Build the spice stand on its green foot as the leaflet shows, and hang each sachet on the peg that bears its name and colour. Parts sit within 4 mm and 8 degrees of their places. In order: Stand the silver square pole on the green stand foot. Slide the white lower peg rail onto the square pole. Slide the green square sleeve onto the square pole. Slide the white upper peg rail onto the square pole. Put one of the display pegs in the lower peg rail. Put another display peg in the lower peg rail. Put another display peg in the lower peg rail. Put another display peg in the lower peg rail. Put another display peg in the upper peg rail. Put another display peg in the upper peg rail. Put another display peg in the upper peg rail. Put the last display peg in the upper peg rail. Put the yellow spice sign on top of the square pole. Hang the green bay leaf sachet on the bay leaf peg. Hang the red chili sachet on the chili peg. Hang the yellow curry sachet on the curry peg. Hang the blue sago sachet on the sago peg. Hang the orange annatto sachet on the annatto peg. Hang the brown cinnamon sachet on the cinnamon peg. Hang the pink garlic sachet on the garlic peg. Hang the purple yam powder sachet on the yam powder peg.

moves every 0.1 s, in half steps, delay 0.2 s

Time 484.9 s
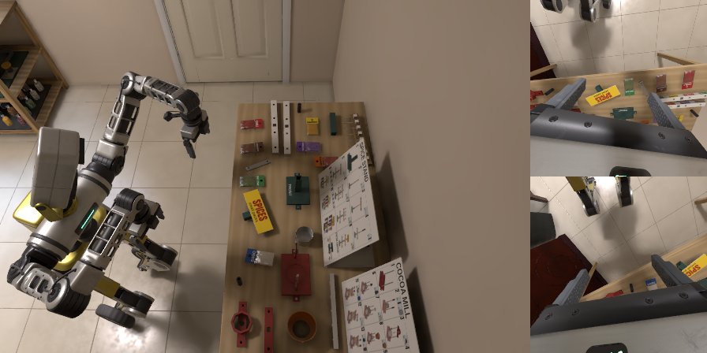C557 R396782378500600500534500594110e364740315 L430768459500600500534500594110e374733500

hold
B500500502
B501500506
B503500512
B504500519
B505500525
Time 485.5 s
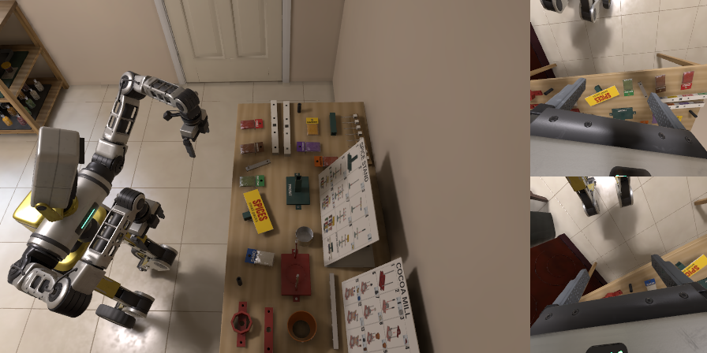C557 R397782379500600500533500595110e366740315 L429768461500600500533500595110e373733501

L499500501 B506500531
B508500536
R501500501 B509500542
B509501547
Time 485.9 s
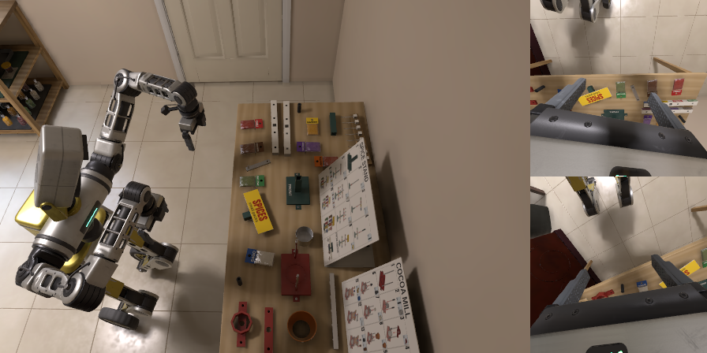C557 R401782386500600500524500597110e376740320 L426768470500600500524500597110e366733505

L499500501 B510501552
R499500501 B512501557
B513500561
L501500501 B513501565
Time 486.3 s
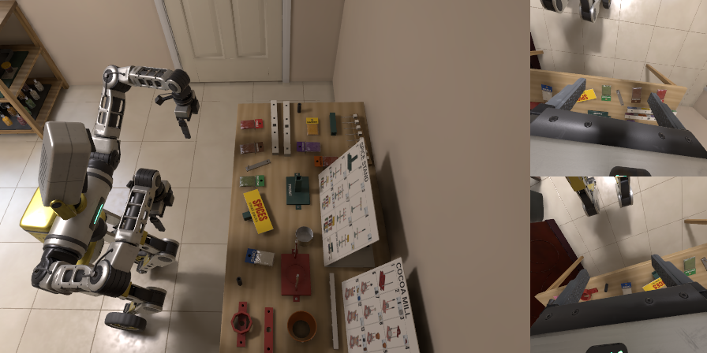C557 R406782397500600500510500599110e388740327 L419768484500600500510500599110e356733509

B514501569
B515501573
L500500500 B515501575
B515501577
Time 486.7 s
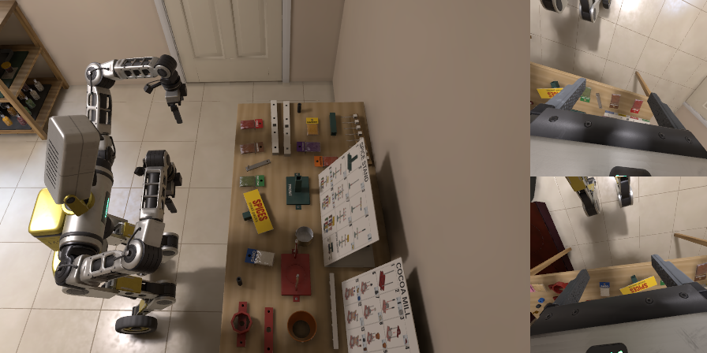C557 R410782418500600500487500599110e412740347 L403768505500600500487500599110e334733515

R499500501 B516501580
B517501582
B517501582
B517502583
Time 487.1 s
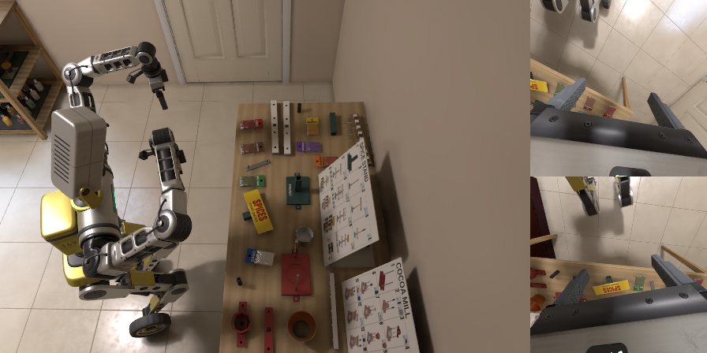C557 R410782439500600500463500593110e429740371 L381768522500600500463500593110e312733515

B517502583
B516501583
B516501582
B516501581
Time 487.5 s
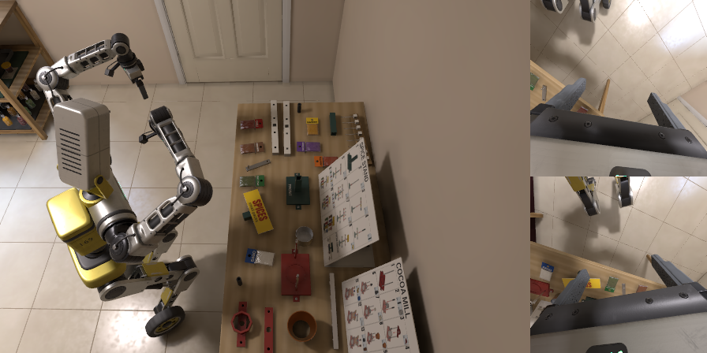C557 R404782461500600500440500580110e439740400 L355768534501600500440501580110e290733509

B516501579
B516501577
B516501575
B515501572
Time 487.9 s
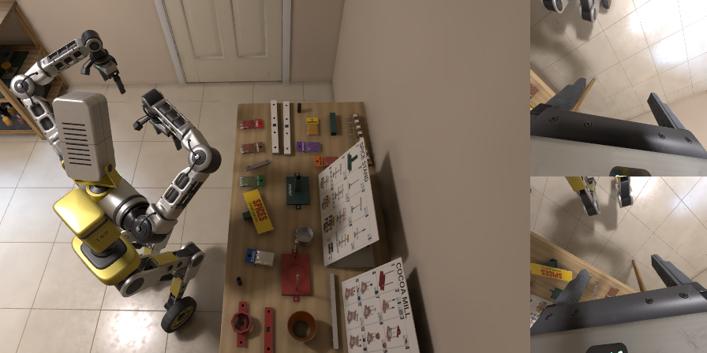C557 R393782480500600500422500563110e443740429 L328768538501600500422500563110e271733499

B514501568
B513501564
B512501561
B511501556
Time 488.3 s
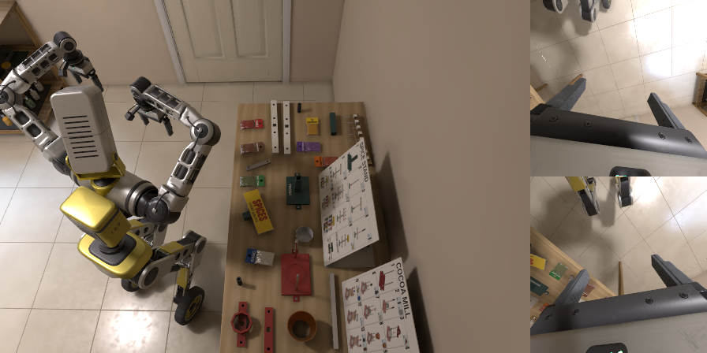C557 R380782494500600500411500545110e440740455 L304768537501600500411500545110e257733486

B510500551
B509500546
L503500500 B508500541
B507501536
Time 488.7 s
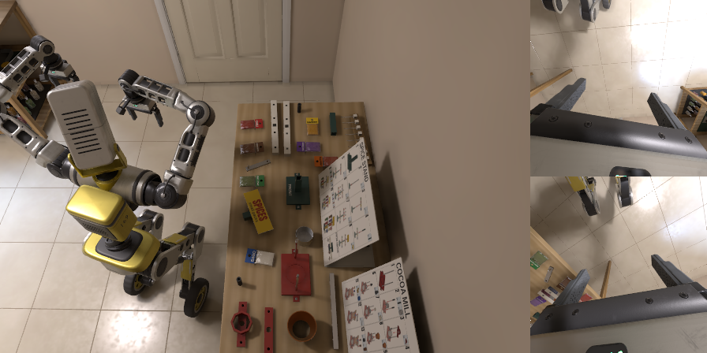C557 R369782502500600500405500530110e434740473 L286768532501600500405500530110e248733474

R503500500 B506500530
B505500524
B504500517
L501500501 B503500511
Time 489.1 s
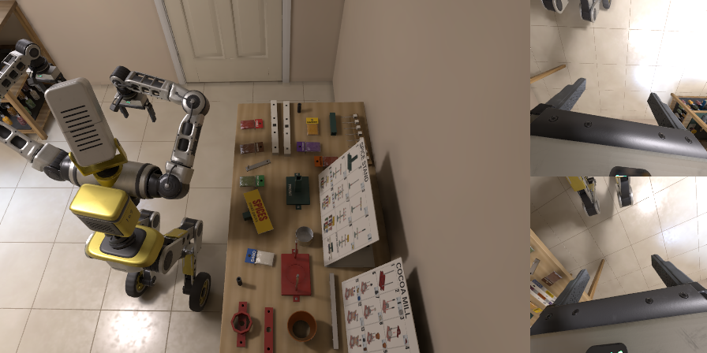C557 R362782506500600500402500521110e429740483 L277768528500600500402500521110e244733467

B501500505
B501500499
B504500492
B508500484
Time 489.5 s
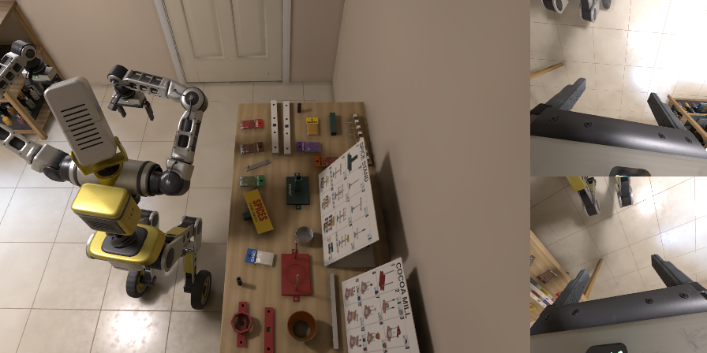C557 R360782507500600500402500519110e428740485 L275768528500600500402500519110e244733466

B511500476
L501500501 B514500469
B518499463
R503500500 B521499456
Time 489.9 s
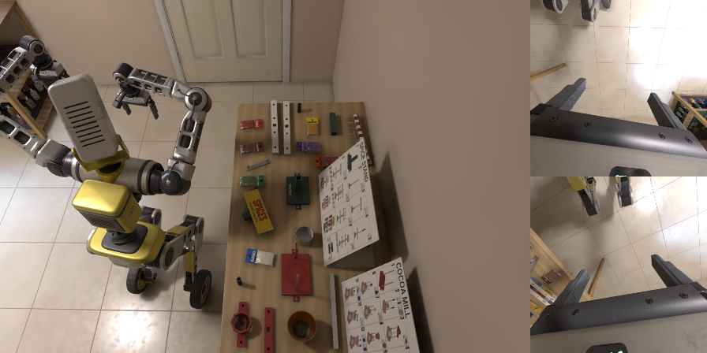C557 R367782510500600500403500526110e433740484 L283768537500600500403500526110e248733478

B524499450
B526499444
L501500501 B529498439
B531498434
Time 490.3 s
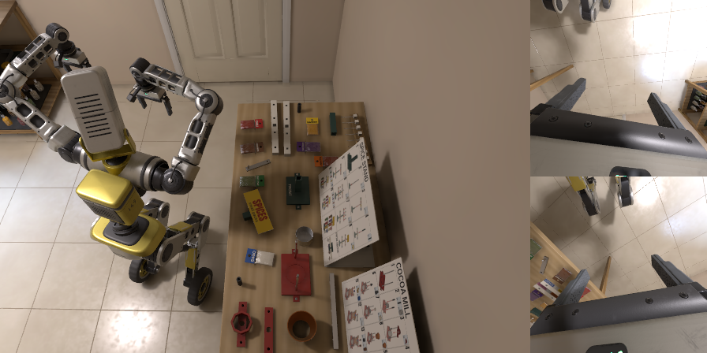C557 R383782517500600500408500540110e445740481 L304768556500600500408500540110e260733503

L503500500 B533498430
B534498426
B536497423
B537497421
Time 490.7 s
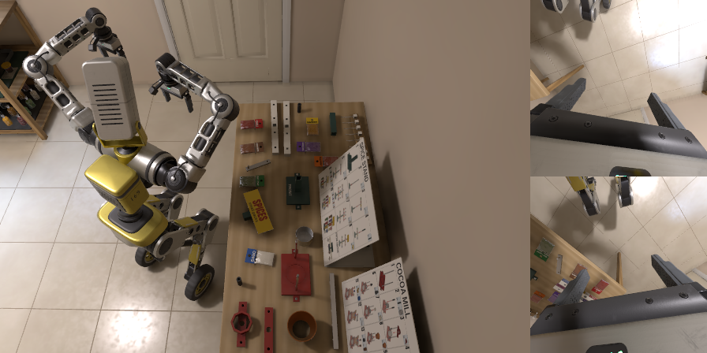C557 R407782522500600500419500559110e459740474 L339768578500600500419500559110e284733535

B538497420
B538497419
B538497419
B538497419
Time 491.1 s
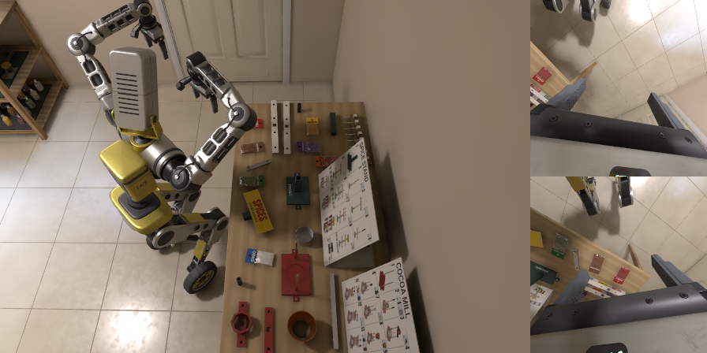C557 R432782522500600500434500575110e471740465 L377768591500600500434500575110e310733557

B537497421
B536498423
B535498425
B534498428
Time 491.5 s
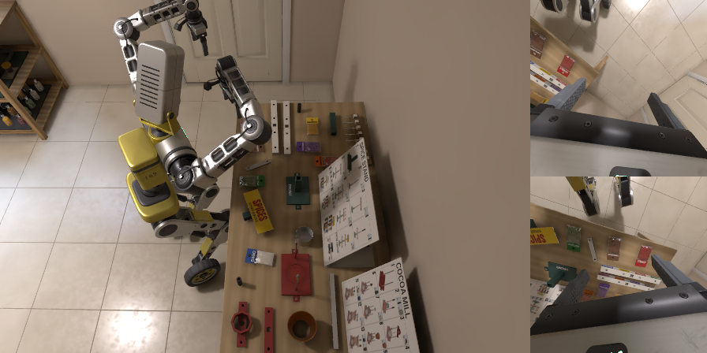C557 R463782514500600500457500590110e485740446 L429768595500600500457500590110e361733583

B532498432
B529498437
B527498442
B525499447
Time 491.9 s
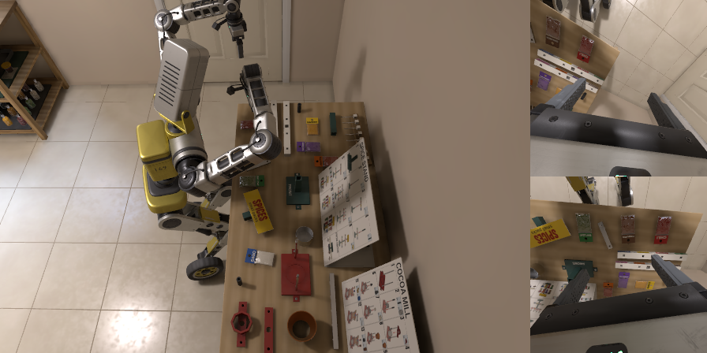C557 R484782502500600500477500597110e492740431 L468768588500600500477500597110e399733592

B522499453
L499500501 B519499460
B516500467
B512500473
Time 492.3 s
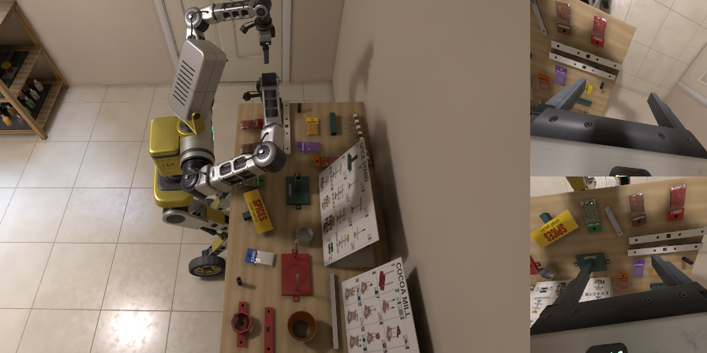C557 R497782491500600500492500600110e494740420 L494768579500600500492500600110e426733592

L499500501 B509500480
R499500501 B505500488
L499500501
L497500503
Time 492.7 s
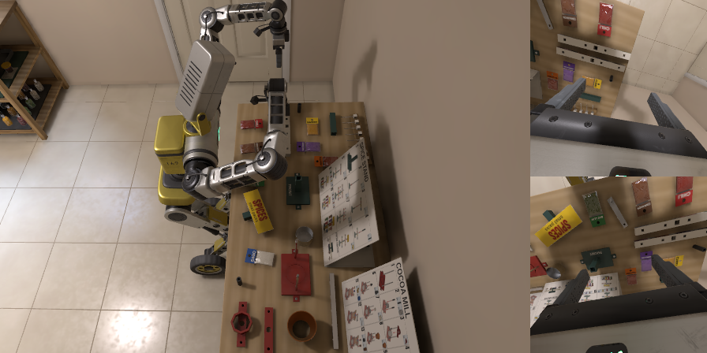C557 R502782486500600500498500600110e495740415 L505768574500600500498500600110e438733592

hold
hold
hold
R503504489500500500460
R506510472500500500460
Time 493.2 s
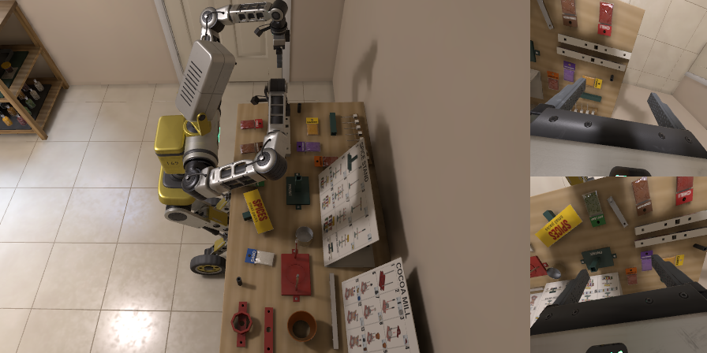C557 R502782486500600500498500600110e494740415 L504768574500600500498500600110e437733592

R510518448500500500460
R516526428500500500460
R521532413499504501461
R521534404497510500500
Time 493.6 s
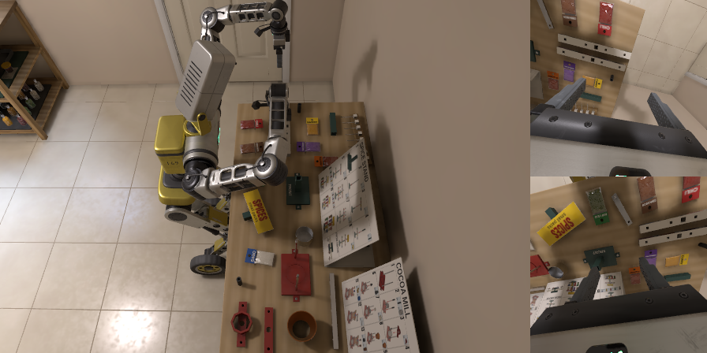C557 R503785478500600500498500600050e495743405 L504768574500600500498500600110e437733592

R521534401494518500500e475520421
R522534400492524500500
R524534401490528498500
R524534401489530500500
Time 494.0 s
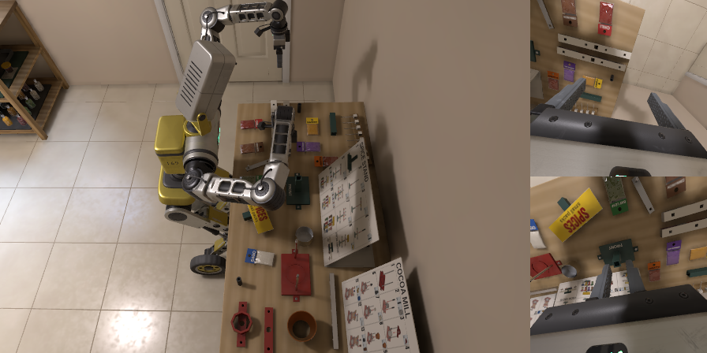C557 R508793456500600497508503600026e490749387 L504768574500600500498500600110e437733592

R524534401487532498500
R525534400489532497500e465520447
R525534400489532497500e462518450
R527534401490532496500
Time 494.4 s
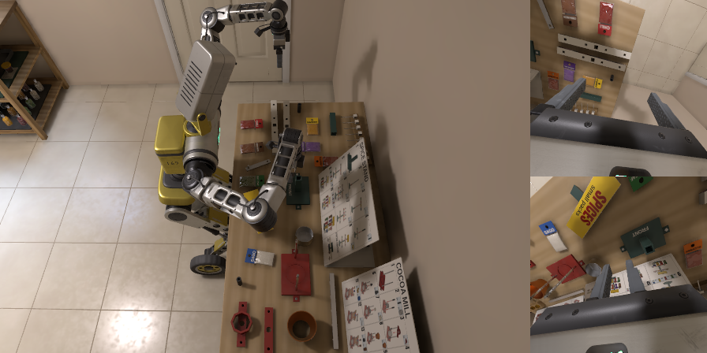C557 R514800434500599489531510594026e483755374 L504768574500600500498500600110e437733592

R528534403489530494500
R527534401489530494500
R527534401489530494500
R529532401489530494500
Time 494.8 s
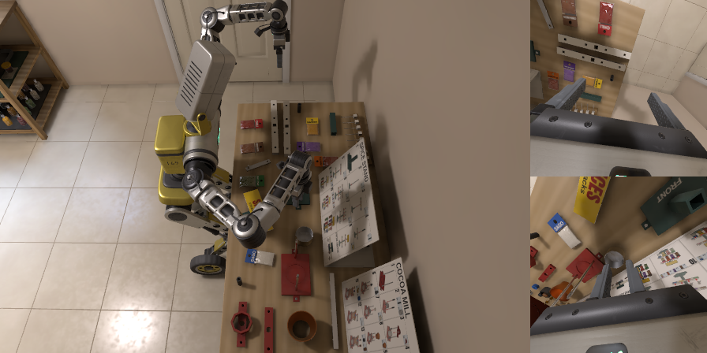C557 R520808412499598482553516583026e475760364 L504768574500600500498500600110e437733592

R529532401487530493500e473512478
R528534403489530491500
R529532404489530491500
R529534401489530491500
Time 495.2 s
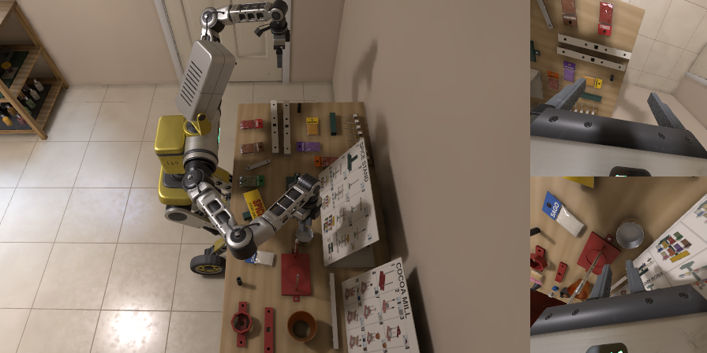C557 R526816390499596474572519567026e469764359 L504768574500600500498500600110e437733592

R529534401489530489500
R528532403489530489500
R529532404489530489500
R531532403489528489500
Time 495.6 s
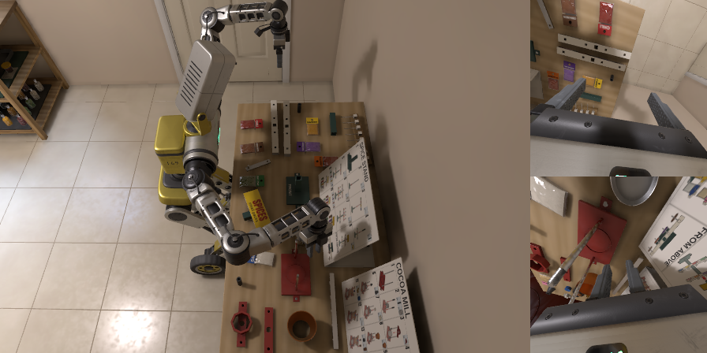C557 R532823368498594466587518546026e467768357 L504768574500600500498500600110e437733592

R529532401487528487500
R528534403489528486500
R529534404489528486500e521512513
R531532406489528486500e531512520
